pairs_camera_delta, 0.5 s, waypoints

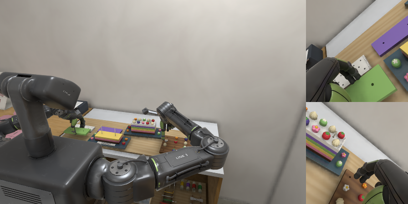R 66 172 1026, -1 91 42, 24 -40 88, 69, tips 15 4 125, 24 89 125, 6 89 126, -10 40 66, -21 39 60. L -446 165 1115, -1 91 42, -26 40 -88, 52, tips 15 -12 125, 24 -80 125, 7 -79 125, -10 -40 59, -21 -40 54. Base. Camera 1536, 1 -91 -42

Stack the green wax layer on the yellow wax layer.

R: position x=+1 y=+0 z=+0 rotation rx=+0.0 ry=+0.0 rz=+0.1 grip=-1 thumb thumb_x=+0 thumb_y=+0 thumb_z=+0 index index_x=+0 index_y=+0 index_z=+0 middle middle_x=+0 middle_y=+1 middle_z=+0 ring ring_x=+0 ring_y=+0 ring_z=-1 little little_x=+0 little_y=+1 little_z=+0 | L: position x=+85 y=-59 z=-48 rotation rx=+0.0 ry=+0.0 rz=+0.1 grip=-14 thumb thumb_x=+1 thumb_y=-27 thumb_z=-5 index index_x=-1 index_y=+14 index_z=-2 middle middle_x=+0 middle_y=+14 middle_z=-3 ring ring_x=+0 ring_y=+0 ring_z=-2 little little_x=+0 little_y=-1 little_z=-2 | base forward=+0 left=+0 turn_left=+0.0
